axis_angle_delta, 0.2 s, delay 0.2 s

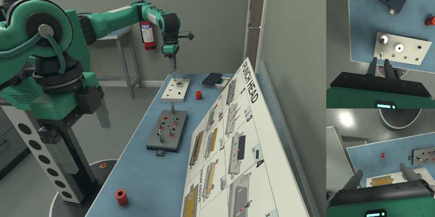R 467 -350 213, 0 0 -100, 0 100 0, 110. L 470 318 86, -1 0 -100, -1 -100 0, 22. Base. Camera 708 -582 454, -29 79 -54, 96 26 -13

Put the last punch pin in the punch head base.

right position: 0.0 0.0 0.0; rotation: 0.85 -0.52 -0.06 0.1
left position: 0.1 -0.2 0.0; rotation: -0.63 -0.78 -0.04 0.1
